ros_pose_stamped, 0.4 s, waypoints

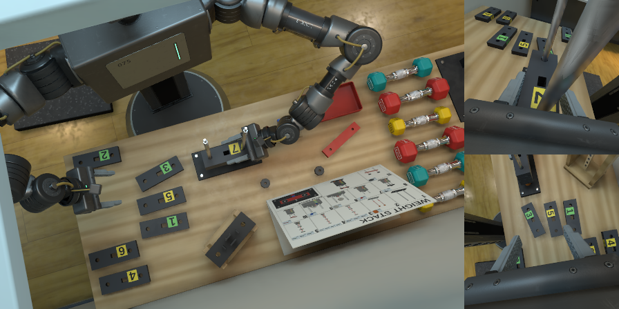R 396 -236 284, 8 50 -86, 99 -16 0, 72. L 407 103 106, -14 -90 -40, -99 15 0, 56. Base. Camera 620 11 1311, -16 8 -98, 42 91 0
right_pose: {position: {x: 0.3958, y: -0.2363, z: 0.2842}, orientation: {x: -0.734, y: -0.627, z: -0.198, w: 0.168}}
right_gripper: {position: 0.0720}
left_pose: {position: {x: 0.4067, y: 0.1028, z: 0.1058}, orientation: {x: 0.547, y: -0.635, z: 0.355, w: 0.414}}
left_gripper: {position: 0.0560}
base: {forward: 0.0000, left: 0.0000, turn_left: 0.000}

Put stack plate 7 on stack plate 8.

right_pose: {position: {x: 0.3952, y: -0.2364, z: 0.2845}, orientation: {x: -0.734, y: -0.627, z: -0.199, w: 0.168}}
right_gripper: {position: 0.0725}
left_pose: {position: {x: 0.4055, y: 0.1023, z: 0.1066}, orientation: {x: 0.547, y: -0.635, z: 0.355, w: 0.414}}
left_gripper: {position: 0.0720}
base: {forward: 0.0003, left: 0.0000, turn_left: 0.000}
